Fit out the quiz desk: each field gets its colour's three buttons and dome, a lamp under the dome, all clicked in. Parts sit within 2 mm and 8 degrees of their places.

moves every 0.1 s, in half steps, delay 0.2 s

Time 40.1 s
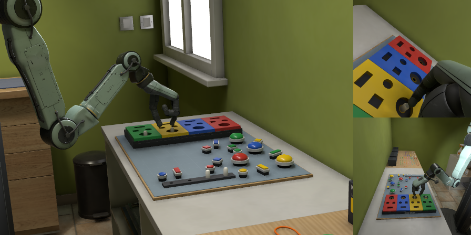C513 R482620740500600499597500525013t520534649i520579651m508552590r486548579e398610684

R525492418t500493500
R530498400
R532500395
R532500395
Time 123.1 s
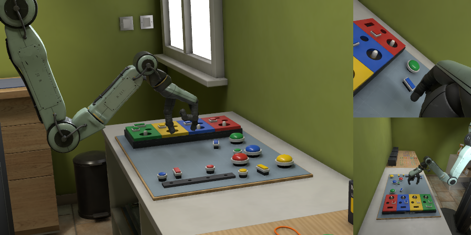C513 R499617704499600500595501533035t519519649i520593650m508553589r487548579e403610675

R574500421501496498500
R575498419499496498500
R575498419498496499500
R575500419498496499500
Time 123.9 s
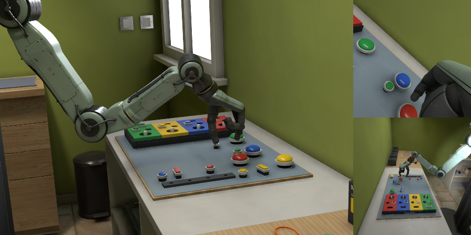C513 R533617668499600500592501539035t519519649i520593650m508553589r487548579e430599663

R574502423499498498500
R565514433
R550526448
R530530469
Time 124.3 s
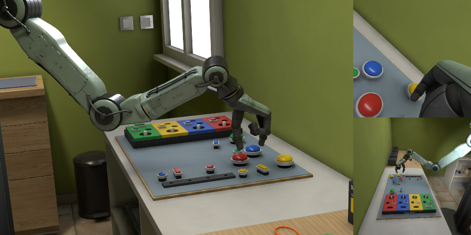C513 R549617650499600500591501541035t519519649i520593650m508553589r487548579e444589654

R514524487
R504514499
hold
hold
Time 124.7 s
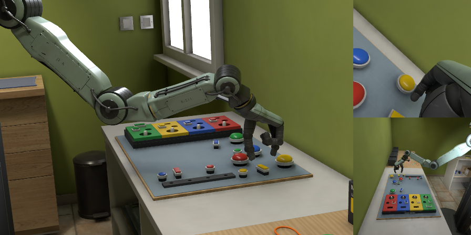C513 R555623644499600500591501541035t519519649i520593650m508553589r487548579e449583650

hold
R499510502t500501500i500499500
R500520500500498500500t500504500i500495500
R500526500
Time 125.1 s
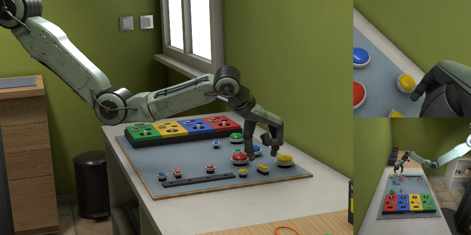C513 R555623644500600500591500541035t519519649i520593650m508553589r487548579e448584650

R500528500t500504500i500495500
R500528500t500504500i500495500
R500524500501500498500t500504500i500495500
R500516500t500504500i500495500
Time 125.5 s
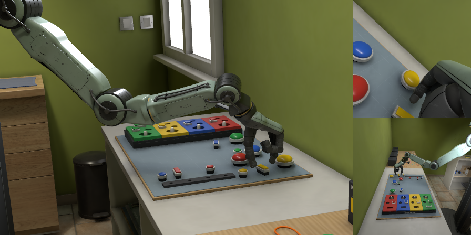C513 R555630644499600500591501542027t519524649i520587650m508553589r487548579e448584650

R500512500t500504500i500495500
R500506500t500504500i500495500
Rt500505500i501495500
Rt500505500i501495500
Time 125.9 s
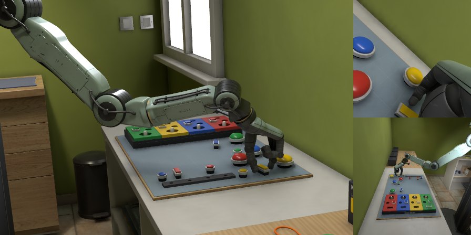C513 R555633644500600500591500542019t519529649i520581650m508553589r487548579e447585651

Rt500505500i501495500
Rt500505500i500495500
Rt500505500i500495500
Rt500502500i500497500
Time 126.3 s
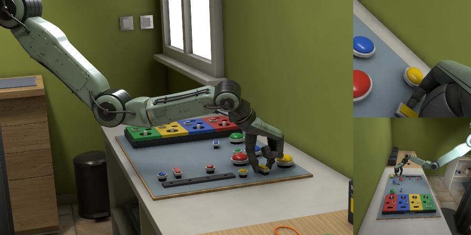C513 R555633644500600500591500542010t520535649i521574650m508553589r487548579e447585651

Rt500504499i501496499
Rt501509497i502491497m500500496r500500497
R498486501t501513496i502488496r500500496
R496468505m500500496
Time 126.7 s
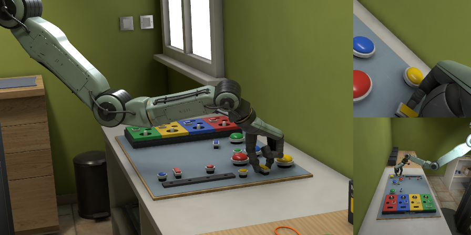C513 R555633644500600500591500542008t519536649i521573650m508553589r487548579e447585651

R488448521500498500500t501513497i501488496m500500496r500500497
R476434541500496500500m500500496r500500497
R461442566498488499500m500500496r500500497
R450458583498480499500m500500496r500501497
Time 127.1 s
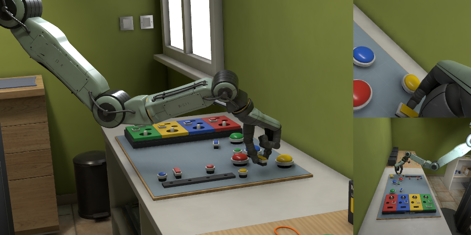C513 R553624647501600500591499542007t519537649i521572650m508553583r487549574e447586651

R445478593499474498500r500501497
R442490594499470498500m500500497r500501497
R440496595501466498500
R441500598501464498500m500501498r500501498
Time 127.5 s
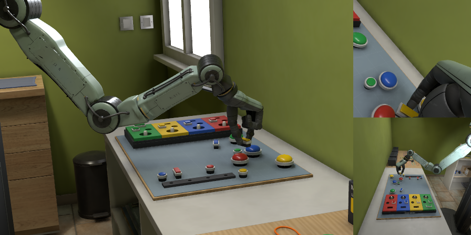C513 R542616665503600498583498556007t519537649i521572650m509553579r487550570e441592658

R442502596499462498500
R443500594499462498500
R446500591499462498500r499501499
R446500589499460498500
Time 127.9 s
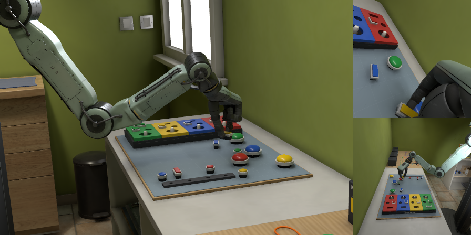C513 R529616686507600498565497576007t519537649i521572650m509554576r487551568e434597665

R447502587499460498500
R449502587499462498500
R447502587499462496500
R447500587499462496500
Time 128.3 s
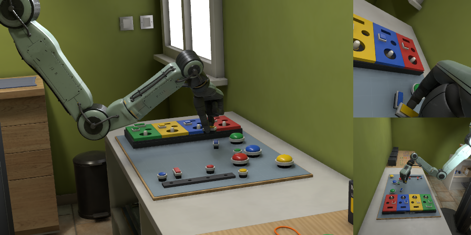C513 R518616705510599498540497592007t519537649i521572650m509554576r486551567e429600672

R446500589499462498500
R445500593499462498500
R442500594499462498500
R443500594499464498500
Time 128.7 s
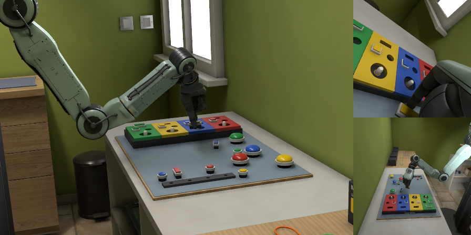C513 R506616725514599500512498599007t519537649i521572650m509554576r486551567e426601678

R443500594501468496500
R442500594501472498500
R443500592501476498500
R443500592501478498500
